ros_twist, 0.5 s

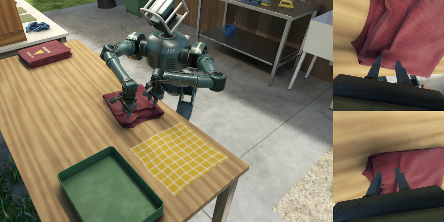R 514 -45 66, -14 -27 -95, -46 -83 31, 35. L 365 41 64, -14 -26 -96, -46 -84 30, 36. Base. Camera 1420 547 926, -73 -29 -62, -37 93 0

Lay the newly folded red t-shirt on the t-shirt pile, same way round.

right_twist: {linear: {x: 0.011, y: -0.008, z: -0.003}, angular: {x: 0.20, y: -0.14, z: -0.12}}
right_gripper: {position: 0.049}
left_twist: {linear: {x: 0.009, y: 0.033, z: -0.003}, angular: {x: 0.20, y: -0.13, z: -0.11}}
left_gripper: {position: 0.049}
cmd_vel: {linear: {x: 0.000, y: 0.000}, angular: {z: 0.000}}
